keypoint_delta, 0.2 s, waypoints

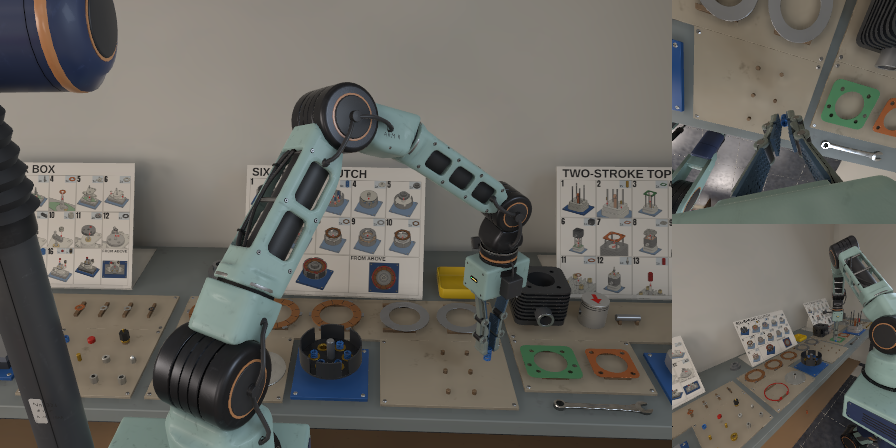R 269 736 925, 0 100 1, 89 -1 45, 12. Base. Camera 824, -1 47 88, 100 2 0

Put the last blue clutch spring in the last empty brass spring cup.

R452464509503501501494501497
